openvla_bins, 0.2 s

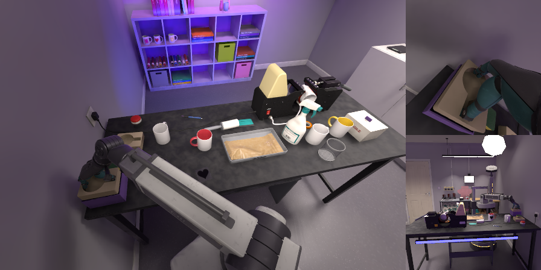R -422 195 695, -3 64 77, -98 14 -15, 93, tips 14 -5 122, 23 103 119, 6 103 123, -8 31 78, -18 32 70. Base. Camera 757, 0 -67 -74

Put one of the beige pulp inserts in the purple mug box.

128 130 130 128 128 128 255 128 128 128 129 128 128 128 128 128 128 128 128 128 128 128 128 128 128
